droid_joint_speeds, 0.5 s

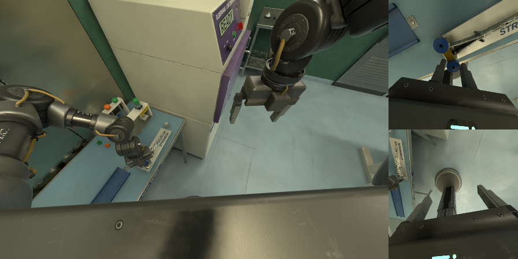R joints 128 32 -89 141 -76 36 -156, 340 -184 1337, 0 0 -100, 0 -100 0, 110. L joints 81 33 -125 120 -58 -26 -161, 364 240 954, 1 0 -100, 44 -90 0, 35. Torso joints 940. Camera 121 -4 1623, 55 -3 -83, -6 -100 0

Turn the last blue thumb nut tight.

[0.00, 0.00, 0.00, 0.00, 0.00, 0.00, 0.00, 0.00, -0.09, 0.04, 0.15, -0.01, -0.13, -0.01, 2.16, 0.68, 0.001]
